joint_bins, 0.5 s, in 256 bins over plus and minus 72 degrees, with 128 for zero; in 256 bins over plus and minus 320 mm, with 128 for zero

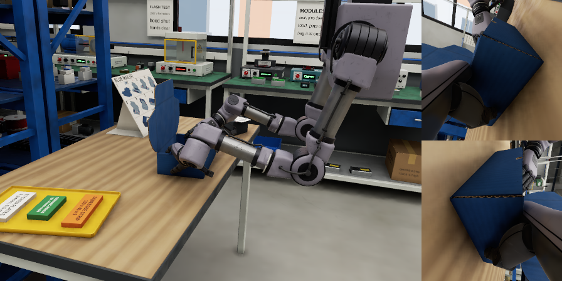R joints 8 -6 102 36 -67 -105, 568 -133 29, 73 1 -69, 4 100 6, 3, tips 13 39 123, 21 56 125, 5 58 125, -12 60 122, -32 64 109. L joints 11 1 96 56 -68 -92, 561 116 24, 57 -25 -78, -9 93 -36, 8, tips 10 -41 123, 22 -62 123, 5 -66 125, -13 -70 122, -34 -77 109. Torso joints 444. Base. Camera 215 1202 498, 19 -93 -30, -98 -21 4

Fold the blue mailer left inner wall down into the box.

128 128 128 128 128 128 0 128 128 128 128 128 128 128 128 128 128 128 128 128 128 128 129 118 134 101 119 130 1 128 128 128 128 128 128 128 128 128 128 128 128 128 128 128 128 128 128 128
